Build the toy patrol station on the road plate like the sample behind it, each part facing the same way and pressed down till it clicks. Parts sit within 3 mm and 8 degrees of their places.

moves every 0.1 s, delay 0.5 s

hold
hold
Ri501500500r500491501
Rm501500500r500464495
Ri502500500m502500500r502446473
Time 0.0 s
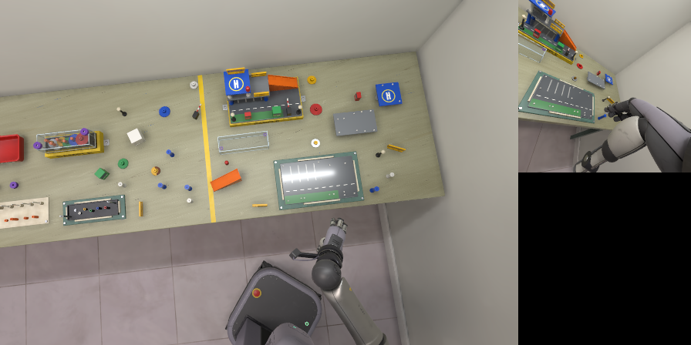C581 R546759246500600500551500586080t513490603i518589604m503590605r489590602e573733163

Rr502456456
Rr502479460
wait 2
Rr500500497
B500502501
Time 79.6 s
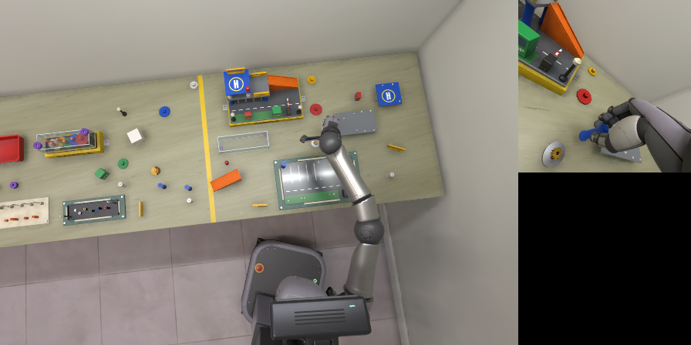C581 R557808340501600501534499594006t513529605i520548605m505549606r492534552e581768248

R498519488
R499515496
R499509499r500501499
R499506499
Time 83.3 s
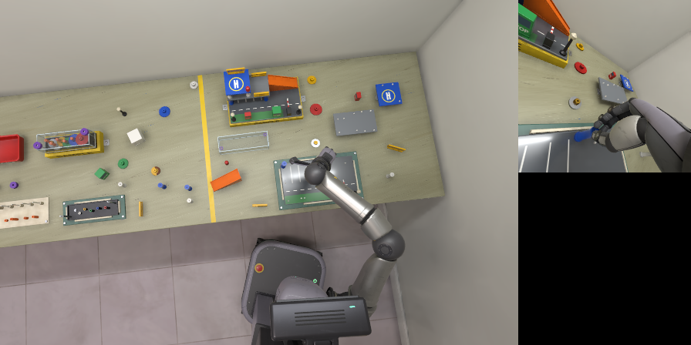C581 R553809314500600500562500578001t513533604i520547605m505546604r492534554e589756240

Rr500500498
Ri499495498r500500498
Rm500499500r500500498
hold
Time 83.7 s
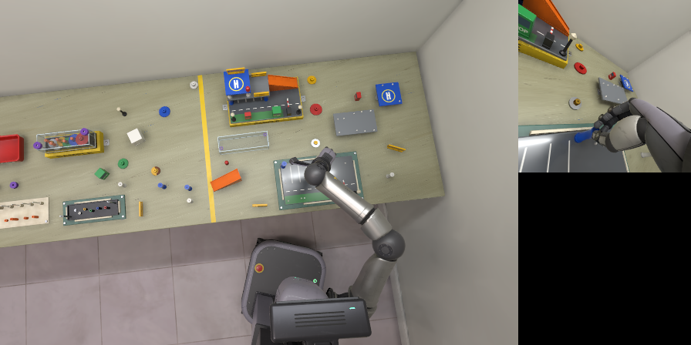C581 R552809314500600501562499578001t513532604i520546605m505545603r492534554e590756240

R500514500r500500498
R500509500
R499504500i499495499r500500498
R499502500t501504498i500499499m500503500r500500501
R499501500t500496500i500505500m500509502r500500504
R500500500t500490501i500509500m500512502r500499505
R500498500t500488501i500510501m500512502r500500505
R500492500t500490501m500511502
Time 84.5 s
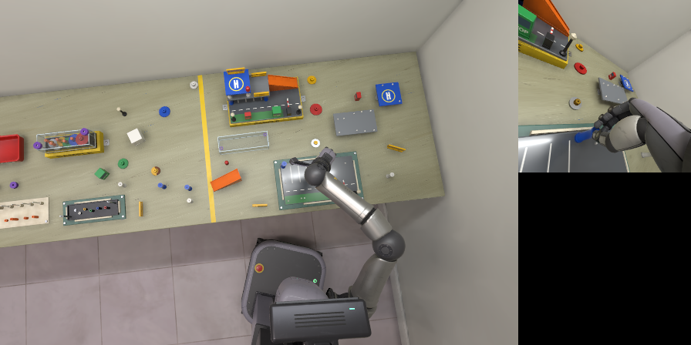C581 R552809314500600501562499578000t513533604i520547605m505543603r492534550e589756240

R500485500t500496500i500502500m500506501
R499479499500498500500m500501500
R500479499500497500500m500498500e503496496
R500485499
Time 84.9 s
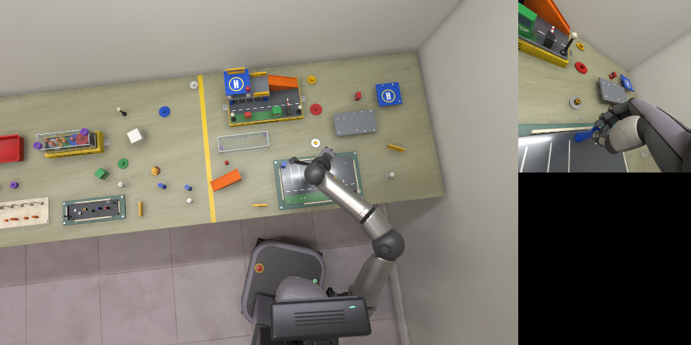C581 R552809314500600500562500578011t513528604i520553605m505550604r492533554e589755240

hold
hold
hold
hold
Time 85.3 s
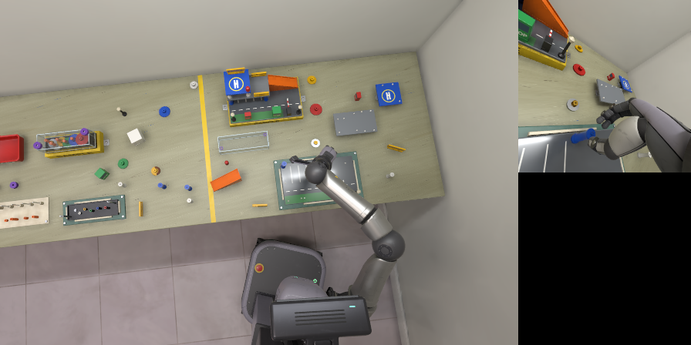C581 R552805314500600499562500579023t513522604i520556605m505559605r492534556e589754239

hold
hold
hold
hold
B499502501
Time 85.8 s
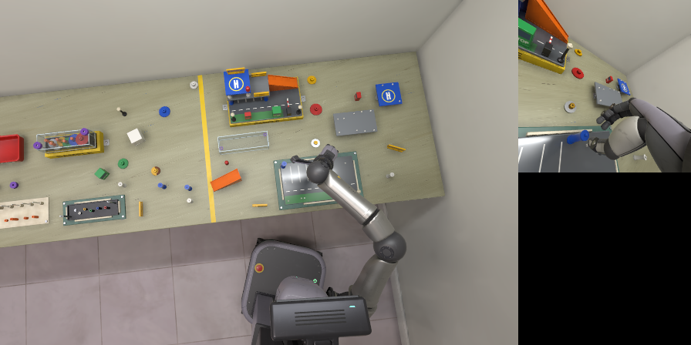C581 R553801314500600499560500580022t513522604i520556605m505557605r492534556e589754238

B498508504
R499500499 B495517509
R497500500 B492527514
B490535518
B487543521
B485549524
B483554528
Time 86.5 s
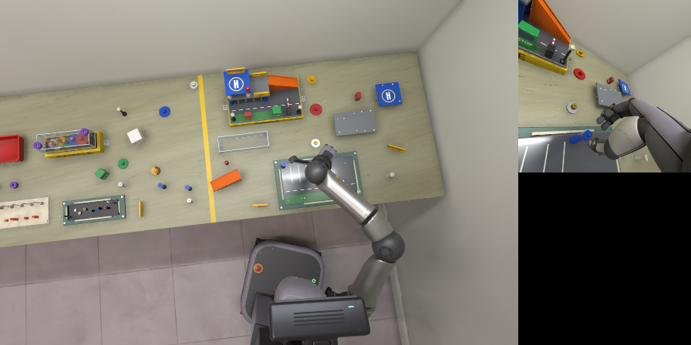C581 R548801314500600499559501581022t513522604i520556605m505557605r492534556e585754239

B482558530
B481562532
B480564533
B480565533
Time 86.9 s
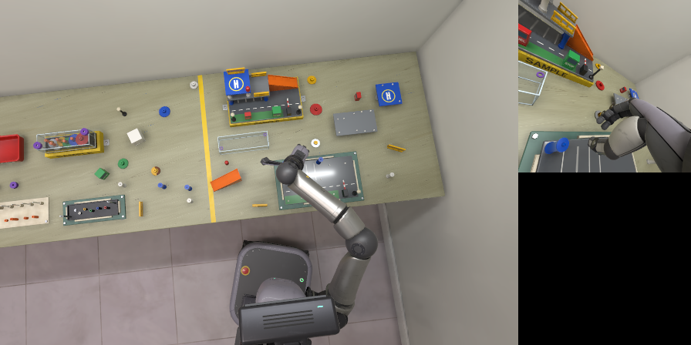C581 R520802313500600499554501584022t513522604i520556605m505557605r492534556e562754241

B480564533
B481562532
B481559530
B483555528
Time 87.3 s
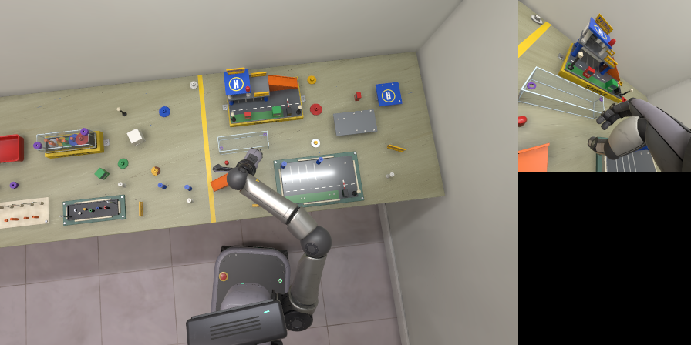C581 R483801310500600499547500588022t513522604i520556605m505557605r492534556e536754241

B485549526
B487543522
B489535518
B492527514
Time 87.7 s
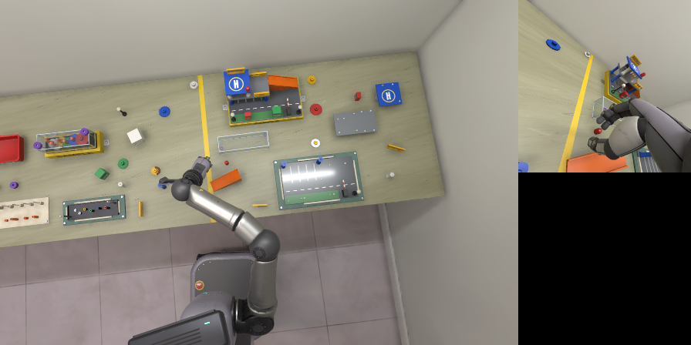C581 R441801302501600499538500593022t513522604i520556605m505557605r492534556e500754239

B495519510
B497510505
hold
hold
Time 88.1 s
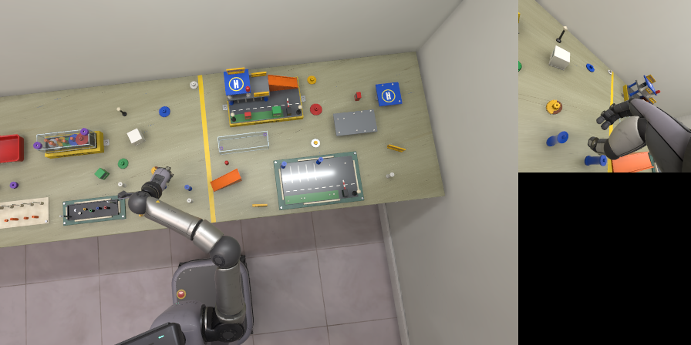C581 R407801292501600500530500595022t513522604i520556605m505557605r492534556e467754233

hold
hold
hold
R507503501t500496500i500505500m500505500
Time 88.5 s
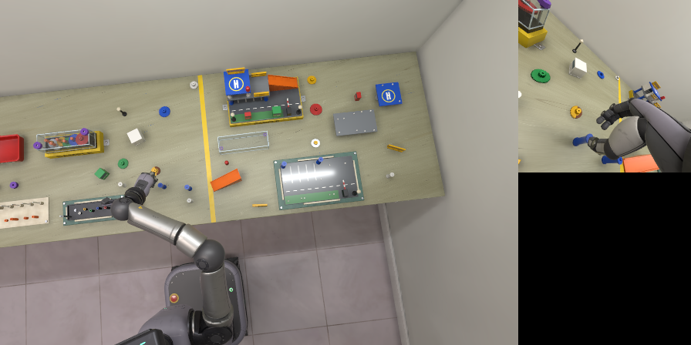C581 R399801289501600500528500596022t513522604i520556605m505557605r492534556e461754232

R513507502501499500500
R513512502m500504500
R508515501
R503514500
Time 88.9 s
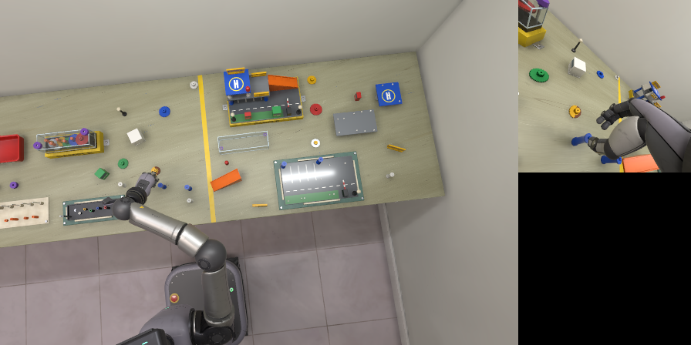C581 R400801290500600499528500596022t513522604i520556605m505557605r492534556e461754232

R501511499
hold
hold
hold
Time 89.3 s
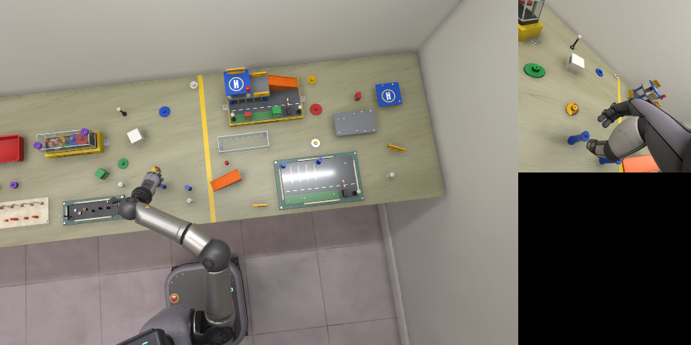C581 R404805291500600500527500596030t512518604i520561605m505561605r492534556e465754232

R499505500
R500510500500500501500
R500517499
R500520499t500504500i500497500m500496500e502509506
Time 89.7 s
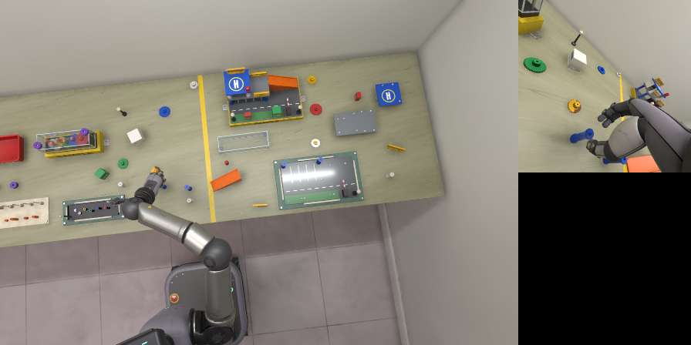C581 R404808290500600500527500596031t512518604i520561605m505561605r492534556e465755233

R499519499i500496500m500495500
R499515499t500504500i500496500m500495500
R500509499t500504500i500496500m500495500
Ri500496500m500495500
Rt500503500i500496500m500495500
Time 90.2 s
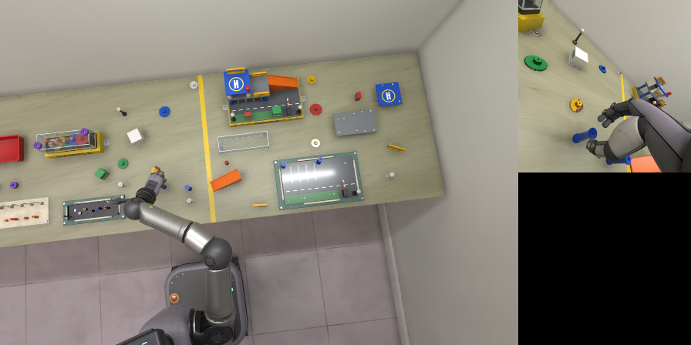C581 R404812291500600500527500596030t512518604i520561605m505561605r492534556e465757234

Rt500503500i500496500m500495500
Rt500503500i500496500m500495500
Rt500503500i500496500m500494500
Rt500504500i500496500m500494500
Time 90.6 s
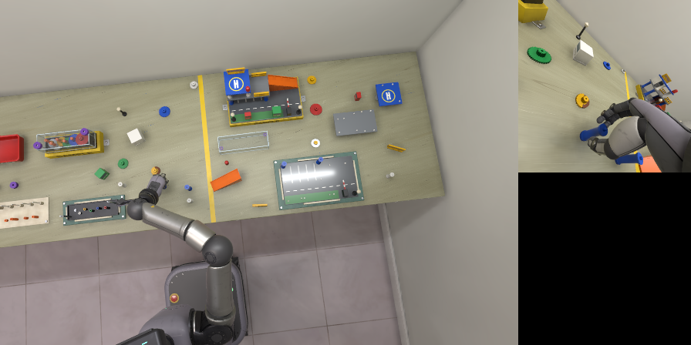C581 R404817290499600500527500596021t513522604i520557605m505556605r492534556e465758235

Rt500499500i500495500m500499499
Ri500495500
Ri500495500
Rt500504499i500500499m500498499
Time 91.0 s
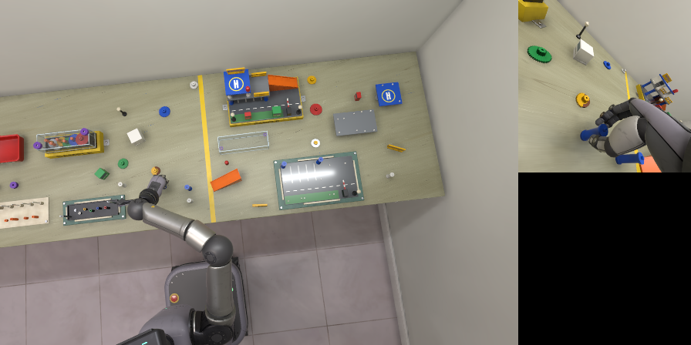C581 R404818290499600500527500596012t513526604i520551605m505549606r492534556e465758235

R500497499t501509498i499499499m500496499r500500498
R500487499t501510498m500496499
R502473499i499497499m500496499r500500497
R510458500i499496498m499495498e509487491
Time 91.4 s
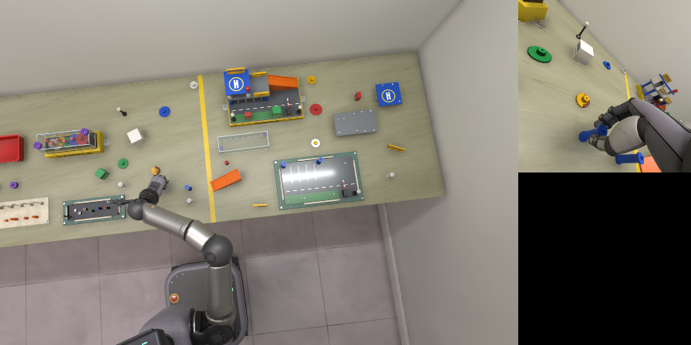C581 R404818290499600500527500596010t513525605i520547606m505548606r492534556e465758235

R520449500r500500498e518485488
R536452501r500500498e530487486
R549460501e540490485
R560475501500500499500t500508498i500496499r500500498e548497484
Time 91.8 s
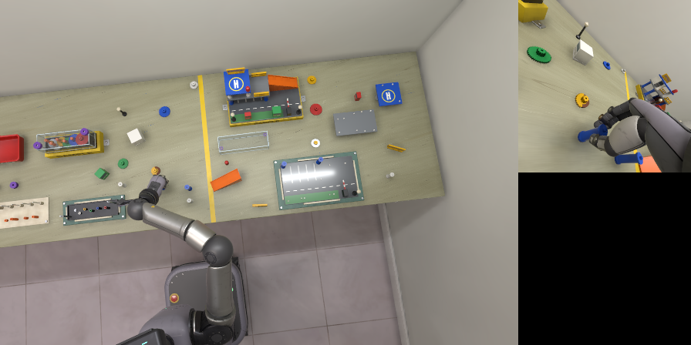C581 R404815291500600500527500596008t513527604i520548605m506547605r492534554e466757234

R565486501e551502483
R567496501t500509498r500500498e552508482
R566500501t500510497i499495498m500495497r500500498e550512481
R566502502t500511496m500494497e548516480
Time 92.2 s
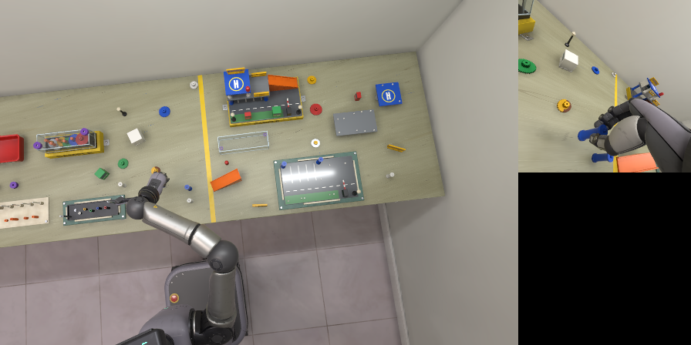C581 R413799291499600500527500596007t513527604i519547605m505546605r492534552e475752229

R566502502501500499500r500501498e545519479
R567502502e542521478
R567502501e538522477
R567502502e534523477
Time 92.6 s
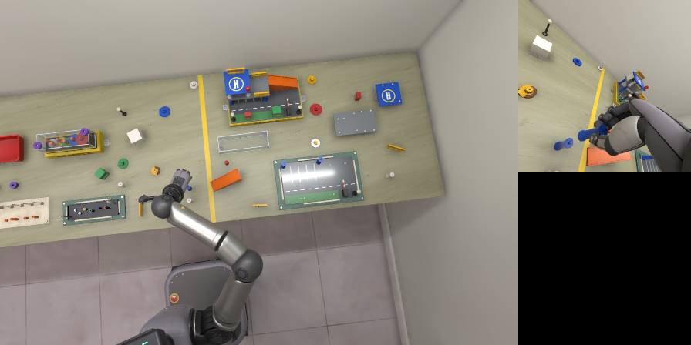C581 R436794291500600500527500596007t513527605i520547605m505546605r492534550e494754222

R566503502500501499500t499510497r500501499e530524478
R567503502
R567503502
R566503502501500499500
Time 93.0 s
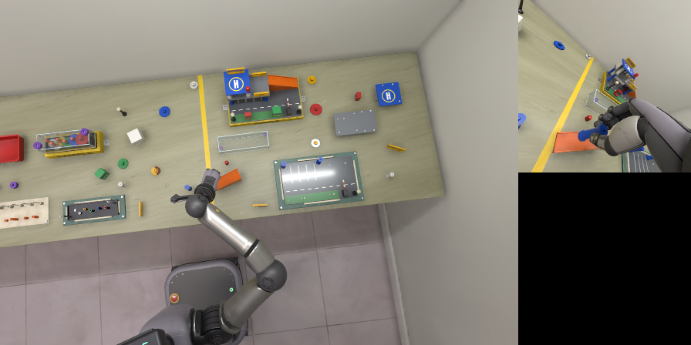C581 R461795292500600501527499596006t513527604i520547605m505546605r492535547e510761214

R566505502
R564510501
R561517501500500499500
R547524501
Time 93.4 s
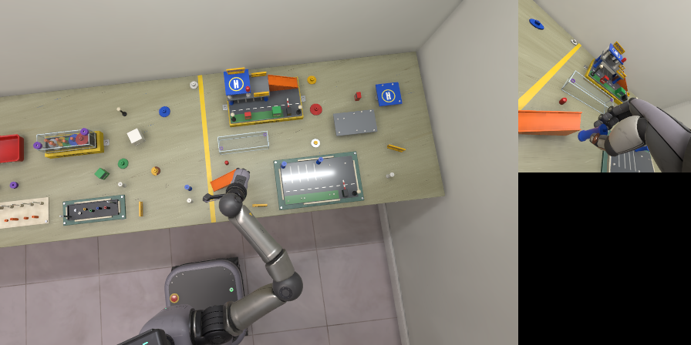C581 R485796293501600501528499596006t513527604i520547605m505546605r492536547e520770206

R532528501
R516525500
R505519500t500507498i499497499m500496498
R500512500
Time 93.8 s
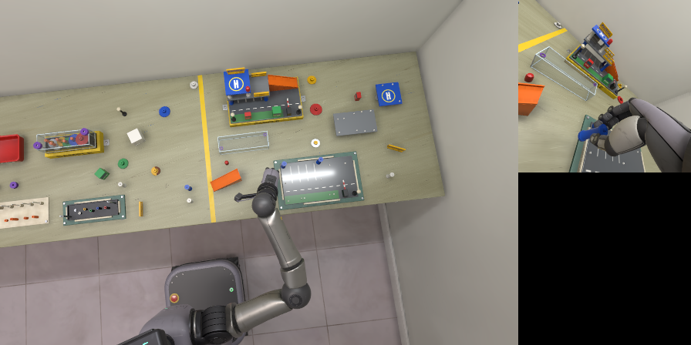C581 R509799293501600502527498596006t513527604i520547605m505546605r492536546e525778200

R499507500r500500501
hold
hold
hold
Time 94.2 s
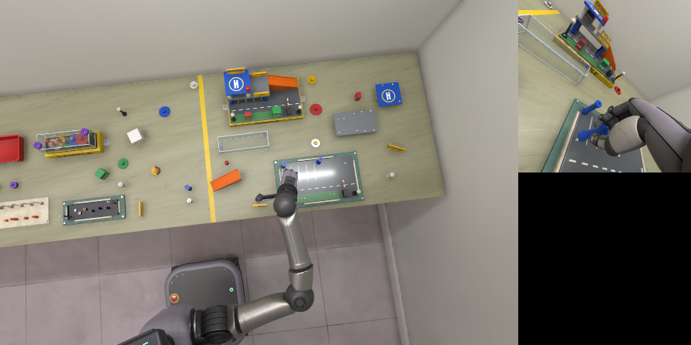C581 R520807294502600502527498596006t513527604i520547605m505546605r492536546e527782198

hold
hold
hold
R499498500
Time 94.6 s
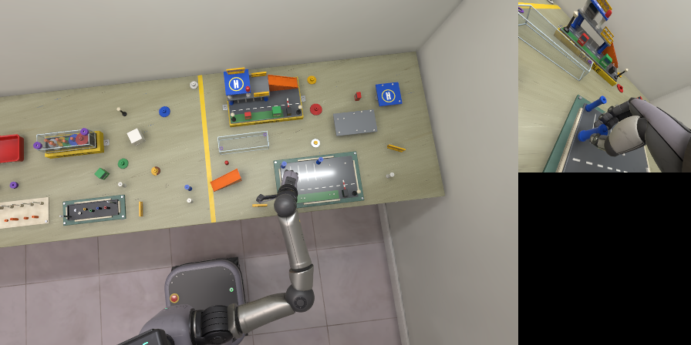C581 R520811294502600502527498596007t513527604i520547605m505546605r492536547e527783198

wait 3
R499502499500500498500
R500504499500500497500
R500506500
R499506500
R499505500
R499504499
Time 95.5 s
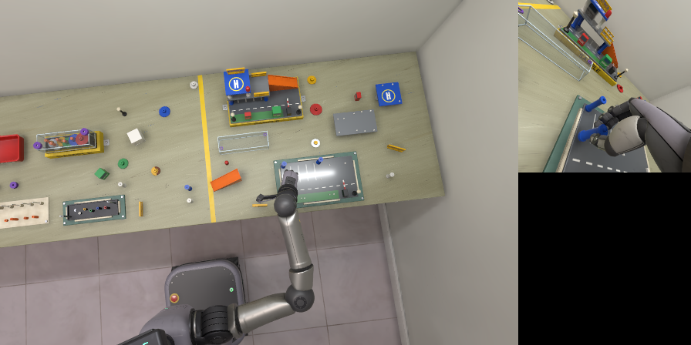C581 R520811294502600502527497596007t513527604i520547605m505546605r492536547e527783198

hold
hold
Rt499508498i499496499m500494497
Rt499509498
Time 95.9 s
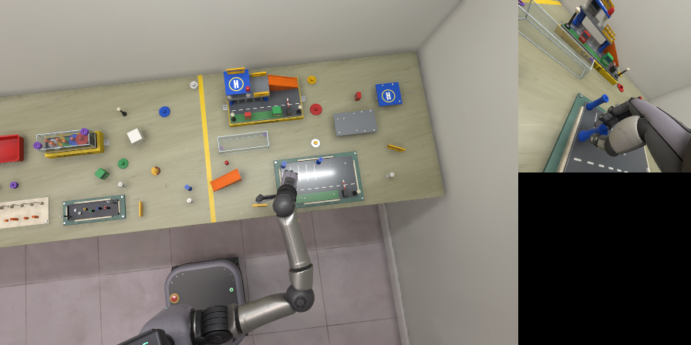C581 R521813294504600502527497596007t513527604i520547605m505546605r492536547e527784198

Rt500510497i499495498
Rt500508498i499496499m500495498
R499500500t500503499i500499499m500498499
R499499500t500499500i500501500m500501500
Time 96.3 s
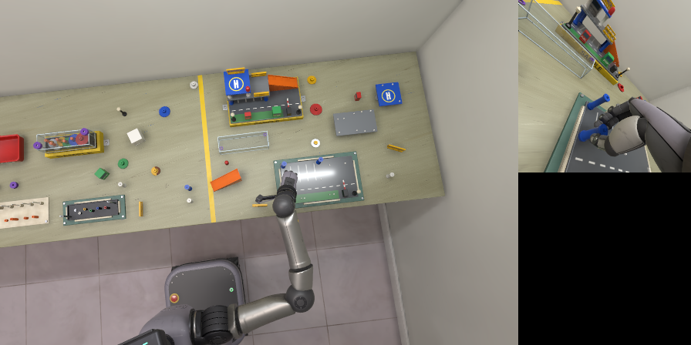C581 R521813294504600502527497596007t513527604i520547605m505546605r492536547e527784198

Rt500498500i500502500m500502500
R499497499t500497500i500504500m500504500
R499490498499500502500t500496500i500505500m500504500
R499483498499500504500t500493500i500510500m500511500r500499503
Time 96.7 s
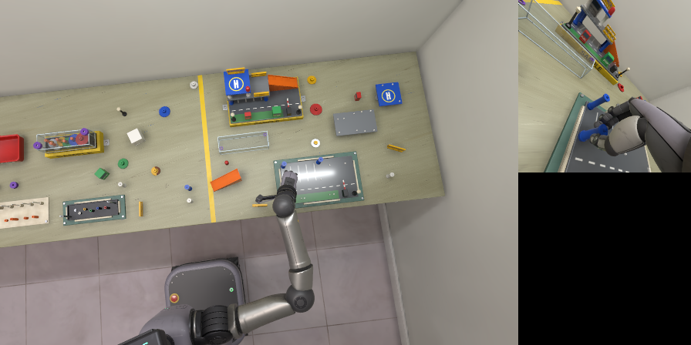C581 R521813294504600502527497596007t513527604i519547605m505546605r492536547e527784197

R500481498499500504500t500496500i500508500m500509500r500499504
R500485498t500506500i500496500m500496500r500498508
Ri500496500m500496500
Ri500496500
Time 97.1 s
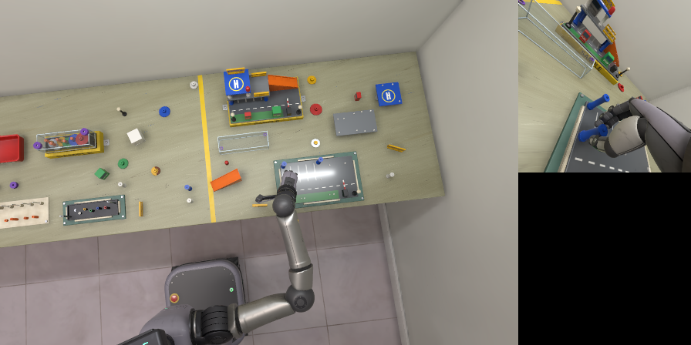C581 R520813293504600501527498596014t513523604i520551605m505550605r492536547e527783198

R499500500t500505500i500495500m500495500r500500501
R499501500t500505500i500496500m500496500
R499502500i500495500m500496500
R499502499t500504499i500498500
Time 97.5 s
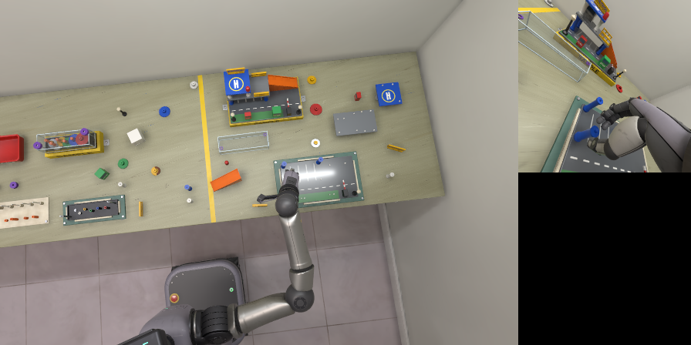C581 R521807293500600501527499596015t512524605i520553605m505552605r492534554e527782198

R500505499t500501500
R500508499t500504499i500499500m500498500
R501512500t500499500m500499500
R502515500t500499500
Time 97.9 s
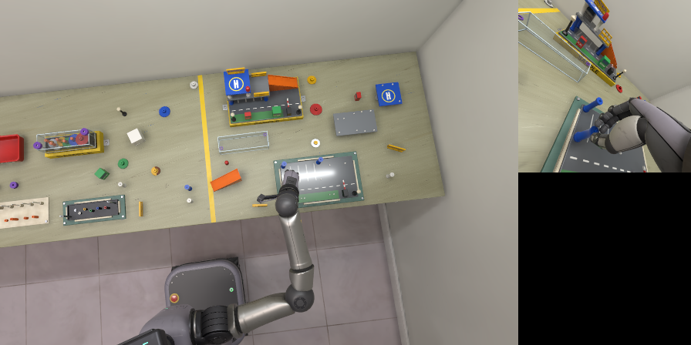C581 R520808293500600501527499596005t513530605i520548605m505548605r492534556e527782198

R502516500m500501501
R503517499i501502501
Rm500502501
hold
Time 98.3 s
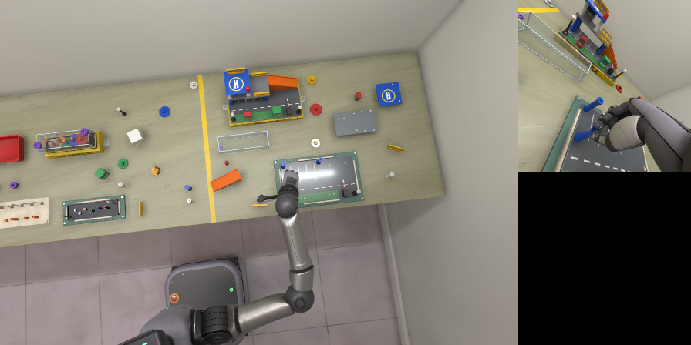C581 R520808293500600502527498596001t513533604i520546605m505546605r492534556e527782198

Ri501503501m500503501
hold
R501517499t500500501
R501516499i500503502m501503502
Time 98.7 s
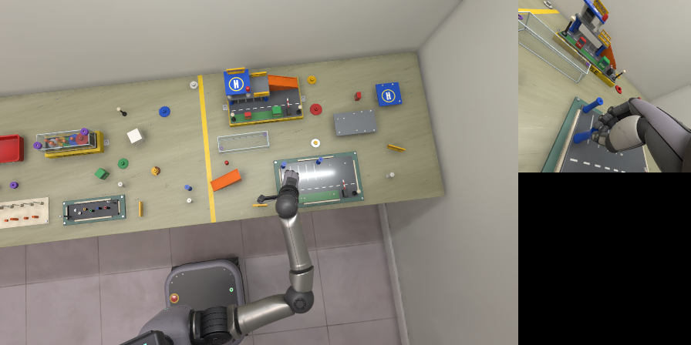C581 R521809293500600503527497596002t513531604i520546605m505546605r492534556e527783197

R500510500t500502499i500501500m500500501
R499504500t500504498i499500500m500499500r500500499
R499502500t500500499i500502500m500501500
R499500500t500494501i500507501m500507501
R499499499t500490501i501510501m500510501r500500501
R499497500t500490501i500510501m500510501r500500501
R493490500m500509501
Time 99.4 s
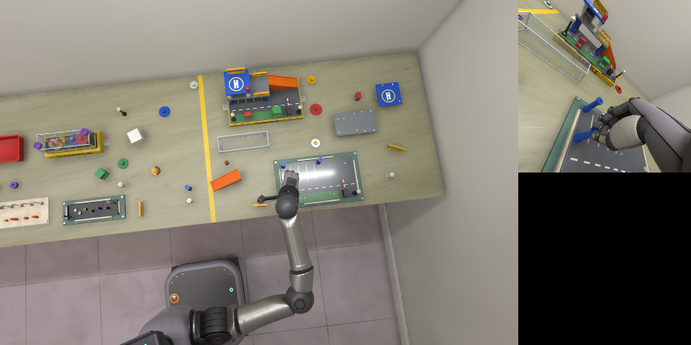C581 R521809293500600503527497596001t513533604i520546605m505547605r492534556e527783197

R484482499i500502500m500503500
R466482497e496492506
R449486496m500499500e494490509
R438493496
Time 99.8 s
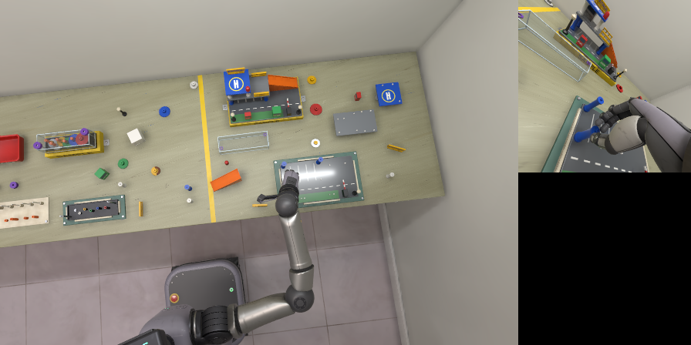C581 R521809293500600501528499596014t513526605i520553605m505553605r492534555e527782198

R434496496t500497500i500503500m500502500
R433498496t500496500i500504500m500504500
R433499496
R432500495
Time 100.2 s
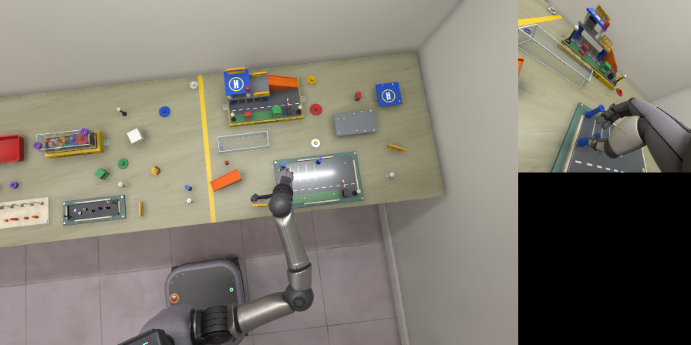C581 R511803293500600501528499596022t513522605i520557606m505558605r492534556e525779200

R432500495e476478523
R433500495e472479525
R433500496e468479525
R433500496e464479525
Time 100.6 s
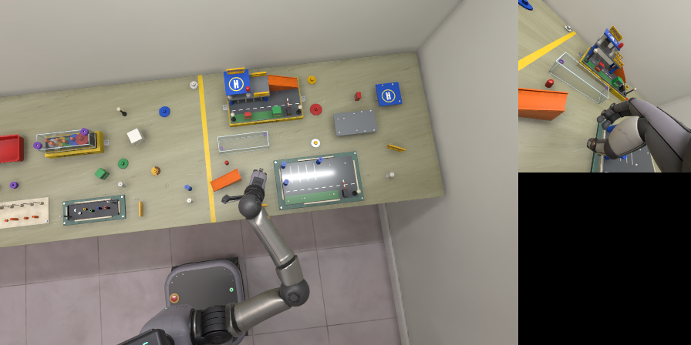C581 R487802292501600501528499596029t513519605i520560606m505560606r492534556e521772206

R433500496e460480525
R434502495e457482524
R436504495e456486522
R447507496
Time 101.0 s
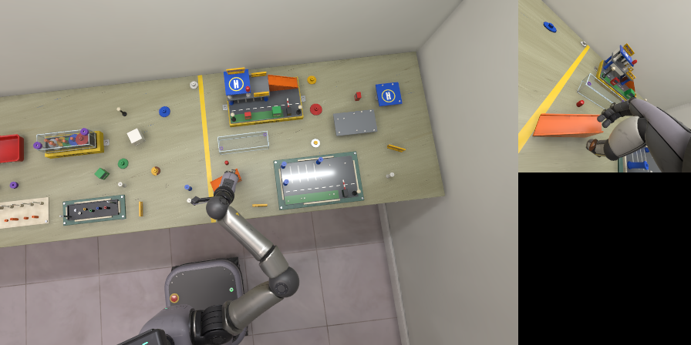C581 R466802291501600501528499596030t513518605i520561606m505561606r492534556e514765212

R460510497
R477511498
R490511499
R497508499
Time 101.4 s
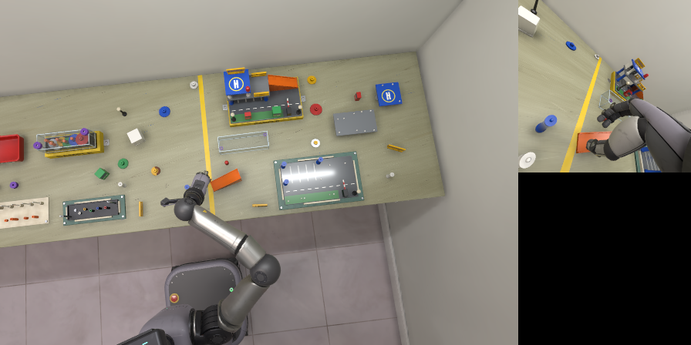C581 R442803289501600500528499596030t513518605i520561606m505561606r492534556e500758221

hold
hold
hold
R500504499
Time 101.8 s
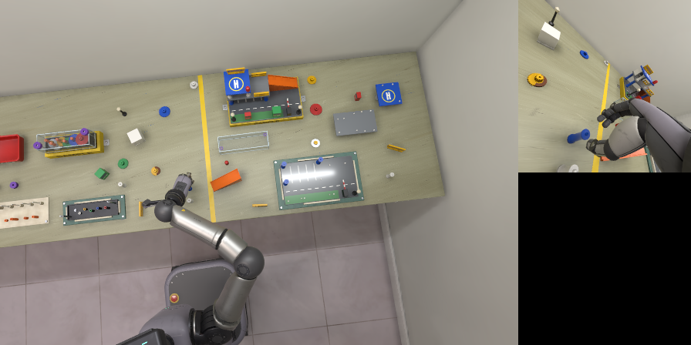C581 R429807289500600500528500596030t513518605i520561606m505561606r492534556e488755227

R500510499
R500516500499500500500
R500519500t500506500i500495500m500495500
R500518500t500507500i500494500m500494500
R499515499t500507500i500494500e501507504
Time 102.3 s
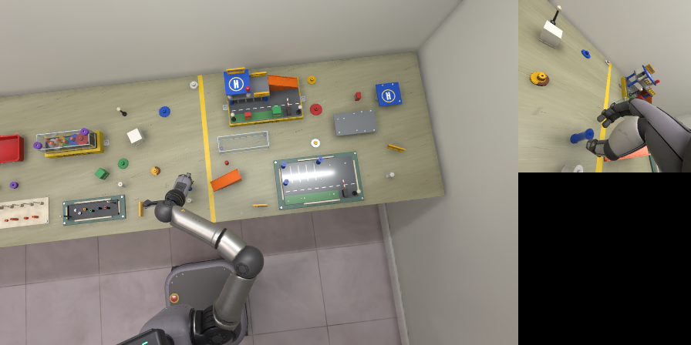C581 R429808289500600500527499596030t513518605i520561606m505561606r492534556e488756227

R499509499t500506500i500494500m500494500
Rt500505500i500494500m500494500
Rt500506500i500494500m500494500
R499499499t500506500i500494500m500494500
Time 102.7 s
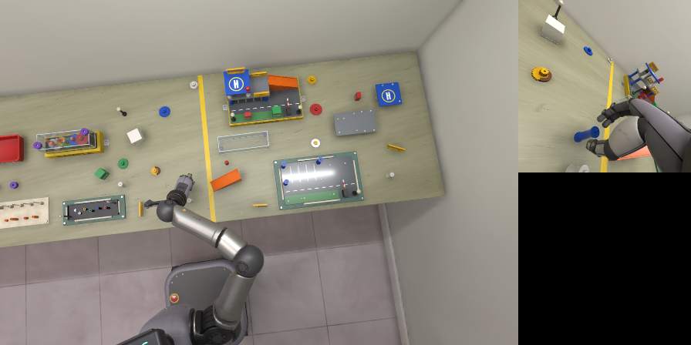C581 R429814289500600500528500596026t513520605i520558606m505559606r492534556e488757229

Rt500501499i500493499m500494499
Rt500505498i499497499m500498499
Rt501510496i499497498m500497497r500500498
Rt502516495i498497498m500496497
